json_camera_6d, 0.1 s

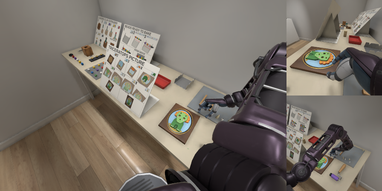R 317 95 571, -46 83 32, -66 -56 50, 16, tips 13 19 105, 13 59 105, 5 36 62, -8 34 56, -18 33 50. Base. Camera 552, 0 -68 -74
{"arm": {"position": [0.317, 0.095, 0.571], "rotation": [-0.592, -0.015, -0.806, -0.663, -0.558, 0.498], "gripper": 0.016, "thumb": [0.013, 0.019, 0.105], "index": [0.013, 0.059, 0.105], "middle": [0.005, 0.036, 0.062], "ring": [-0.008, 0.034, 0.056], "little": [-0.018, 0.033, 0.050]}, "base": [0.000, 0.000, 0.000]}

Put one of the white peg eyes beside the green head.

{"arm": {"position": [0.356, 0.096, 0.570], "rotation": [-0.670, -0.108, -0.735, -0.523, -0.634, 0.570], "gripper": 0.015, "thumb": [0.013, 0.019, 0.104], "index": [0.013, 0.058, 0.105], "middle": [0.005, 0.037, 0.062], "ring": [-0.008, 0.034, 0.054], "little": [-0.018, 0.033, 0.051]}, "base": [0.000, 0.000, 0.000]}
